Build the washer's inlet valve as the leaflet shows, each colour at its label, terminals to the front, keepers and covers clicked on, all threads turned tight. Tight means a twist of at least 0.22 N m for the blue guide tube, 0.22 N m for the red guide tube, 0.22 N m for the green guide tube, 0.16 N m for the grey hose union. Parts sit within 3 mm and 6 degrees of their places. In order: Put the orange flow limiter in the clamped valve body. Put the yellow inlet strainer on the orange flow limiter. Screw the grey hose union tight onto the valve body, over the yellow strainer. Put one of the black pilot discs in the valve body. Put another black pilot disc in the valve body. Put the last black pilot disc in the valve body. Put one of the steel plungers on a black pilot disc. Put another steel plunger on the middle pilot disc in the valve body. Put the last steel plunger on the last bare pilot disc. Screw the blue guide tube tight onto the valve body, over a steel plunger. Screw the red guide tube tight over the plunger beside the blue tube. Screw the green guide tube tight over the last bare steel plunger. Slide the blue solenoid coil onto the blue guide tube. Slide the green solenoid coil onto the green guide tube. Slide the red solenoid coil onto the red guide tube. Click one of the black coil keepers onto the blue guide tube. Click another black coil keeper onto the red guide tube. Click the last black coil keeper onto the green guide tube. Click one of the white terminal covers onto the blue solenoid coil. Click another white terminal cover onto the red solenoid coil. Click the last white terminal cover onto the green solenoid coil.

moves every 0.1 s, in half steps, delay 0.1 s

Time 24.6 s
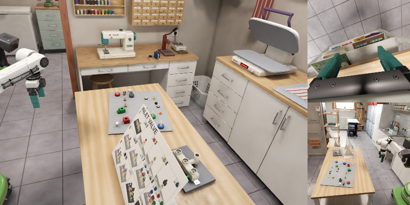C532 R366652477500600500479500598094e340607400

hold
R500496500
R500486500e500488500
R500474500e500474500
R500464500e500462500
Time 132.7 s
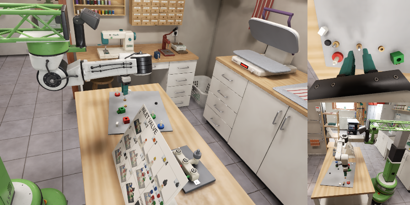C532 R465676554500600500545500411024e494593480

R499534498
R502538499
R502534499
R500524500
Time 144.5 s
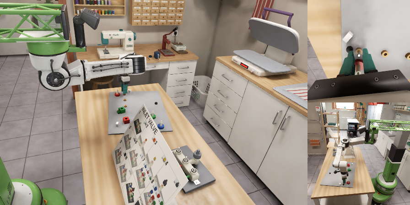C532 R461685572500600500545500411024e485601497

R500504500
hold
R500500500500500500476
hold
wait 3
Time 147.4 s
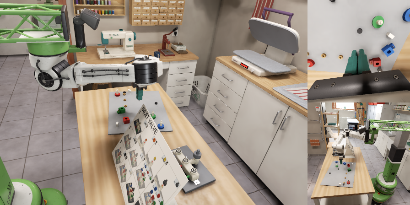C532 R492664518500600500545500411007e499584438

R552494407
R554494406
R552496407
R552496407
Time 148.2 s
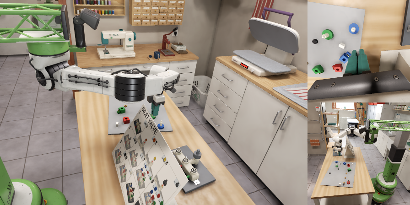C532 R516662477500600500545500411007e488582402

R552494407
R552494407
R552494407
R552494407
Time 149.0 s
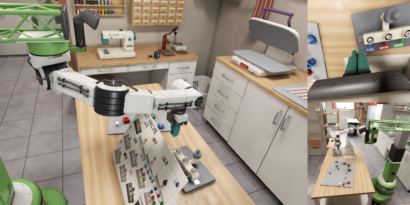C532 R539660436500600500545500411007e477584385

R552494407
R552498407
R549508410
R543532424
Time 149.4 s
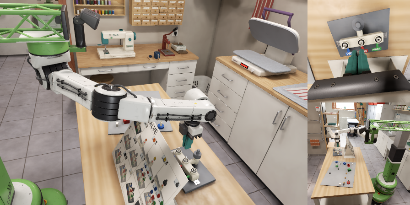C532 R550659416499600500545500411007e476587384

R534552442
R519552467
R506538489
R501518502
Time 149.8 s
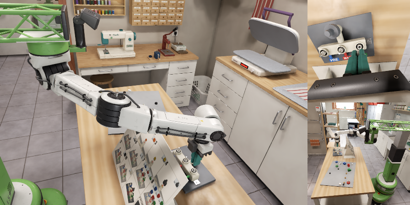C532 R558668403499600500545501411007e478594386

R500506503
hold
R500500500
hold
R500506500
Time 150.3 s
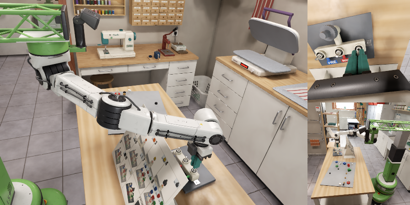C532 R558670403500600500545500411007e478596386

R498512501
R498516501
R500516500
R500516500
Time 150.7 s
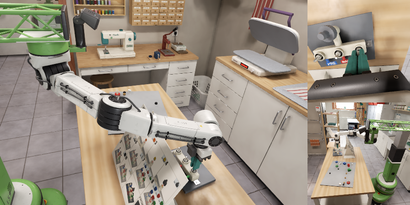C532 R558673403500600500545500411007e479597386

R500514500
hold
hold
hold
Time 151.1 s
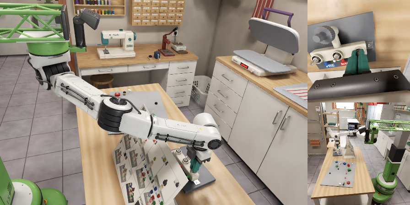C532 R558676403500600500545500411007e479599387

R500500500500500500513
hold
hold
hold
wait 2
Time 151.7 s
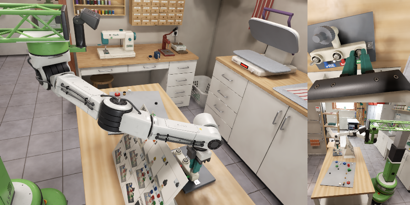C532 R558676403500600500545500411019e479599387

hold
hold
R500486500
R498470501
R495446510500494500500
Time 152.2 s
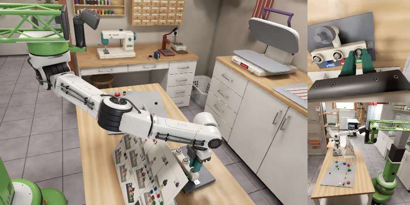C532 R558674403500600500545500411020e479598387

R490434525500486500534
R479450555500468500500
R467478581500452500500
R462496594501444502500
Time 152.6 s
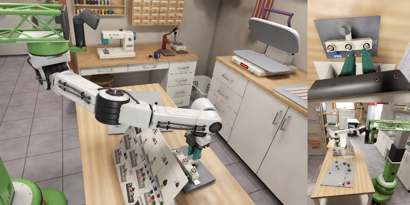C532 R554663412500600500560500420020e477591385

R463504595501444502500
R463508595500444500500
R463510595500444500500
R462508596501444502500
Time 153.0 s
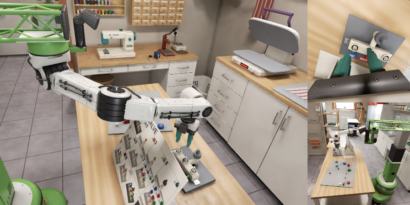C532 R546664432500600499588499452047e479589387

R463508595501444502500
R463508595500444500500
R462510596500444500500
R462508596501444502500
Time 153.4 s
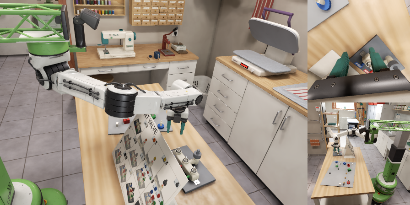C532 R538666453500600499600500493054e483590393

R463508595501444502500
R463510595500444500500
R463514592500446500500
R465522585500450500500
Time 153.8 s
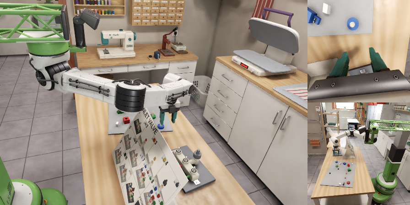C532 R530668474500600500594500535054e489591403

R472528574500456500500
R481530551501472502500
R491526523503486500500
R497514505
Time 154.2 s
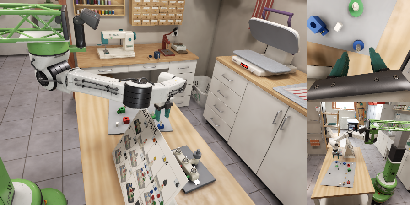C532 R525675488500600500581500559054e494595413

R498504501500500500500
hold
hold
hold
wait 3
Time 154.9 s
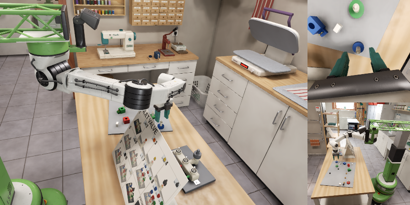C532 R525676488500600500580500560054e495596414

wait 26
R498500501500498500500
R497500503
R495502504
R498500501
R502498499500502500500
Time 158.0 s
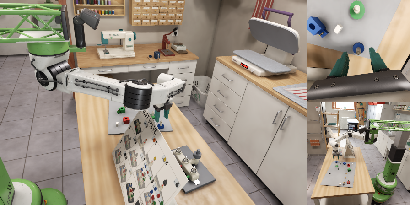C532 R524676489500600500580500560054e495596414

R503496497
hold
R502498499
hold
hold
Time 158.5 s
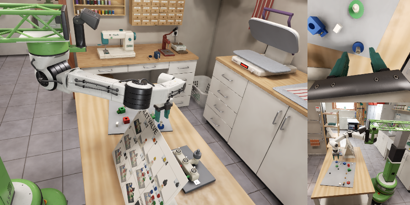C532 R525676488500600500580500560054e495596414

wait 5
R499502498e500496500
Re500492503
hold
Re501490504
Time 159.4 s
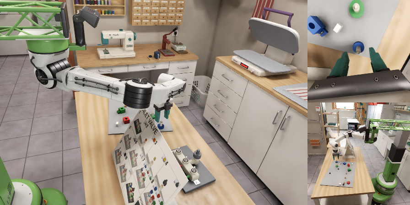C532 R525676488500600500580500560054e495595414

Re501486504
Re501482507
Re500486506
Re500484506
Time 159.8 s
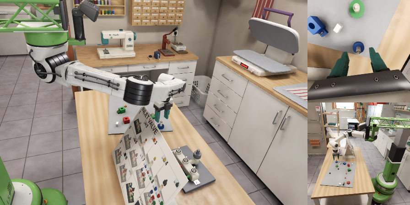C532 R525676488500600500580500560054e495592415

Re500484506
Re500484506
Re500486506
R500498500e500486506
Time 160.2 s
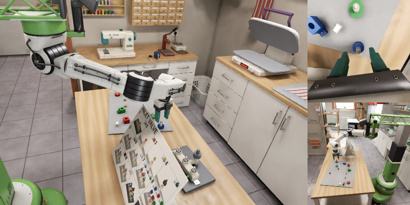C532 R525676488500600500580500560054e495589416

R498498501e500488506
Re498490504
hold
R500498500
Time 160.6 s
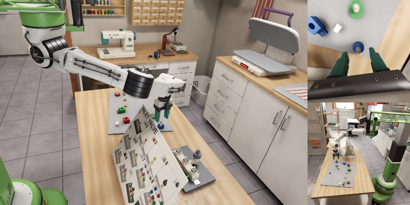C532 R525676488500600500580500560054e495586418

hold
hold
hold
R500500500
R499512498
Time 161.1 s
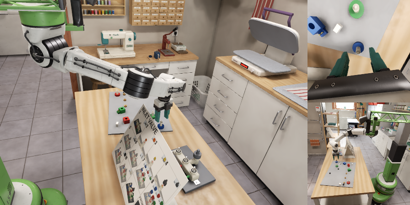C532 R525676488500600500580500560054e495586418

R499528496
R499544496
R500550497
R499544498
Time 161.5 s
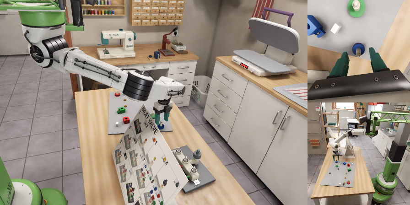C532 R525681487500600500580500560054e494589418

R500530497
R499516498
hold
hold
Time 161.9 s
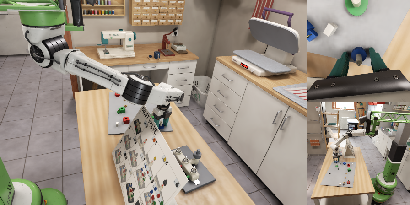C532 R525689487500600500580500560054e494594420

R500498500500500500460
R500498500500500500460
R500500500500500500460
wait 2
R498498501500500500460
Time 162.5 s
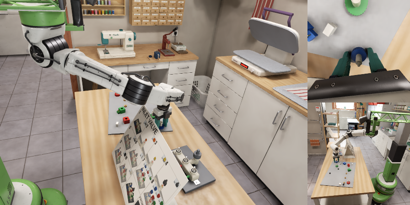C532 R525689487500600500580500560041e494594420

R498498501500500500463
hold
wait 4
R500484500
R500466500
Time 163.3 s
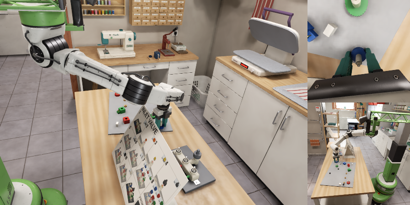C532 R524689487500600500580500560037e494594420

R502438499
R500416494500498500500
R508410472500490500500
R517422449498480501500
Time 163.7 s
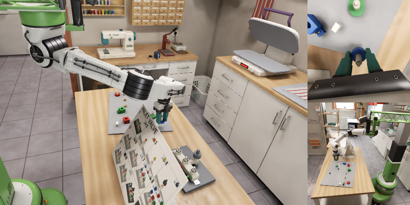C532 R525676487500600500580500560037e494586417

R525446425498470501500
R529470414500466500500
R531486407500464500500
R531492407500462500500
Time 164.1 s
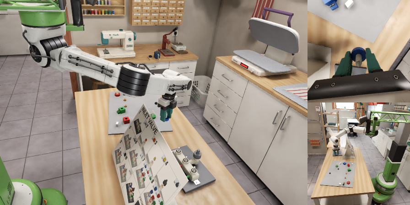C532 R529665475500600500568500573037e491577405

R530494406498462501500
R530492406498462501500
R531492407500464500500
R531496410500464500500
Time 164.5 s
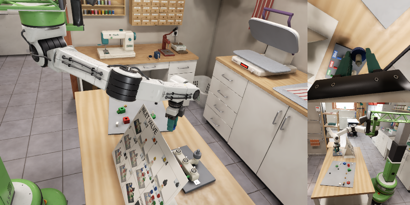C532 R536663454500600500545500589037e484576394

R529510414499464498500
R524524424499468498500
R515532450500480500500
R507530478500492500500
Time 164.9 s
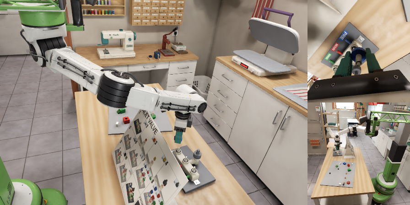C532 R543665433500600500518500598037e480578388

R502518493
R500506500
hold
hold
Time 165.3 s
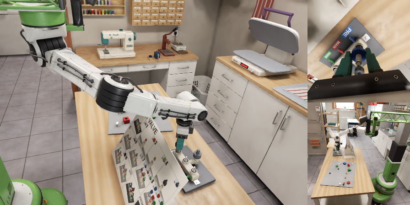C532 R544669430500600500514500599037e479581388

R501510502
R501520502
R501530502500498500500
R500534500
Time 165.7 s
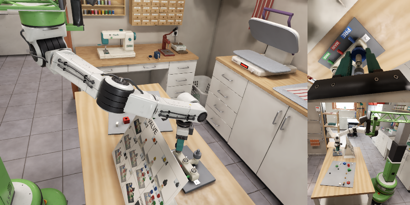C532 R544671431500600500514500599037e480582389

R500530500
R500520500
R499510498
hold
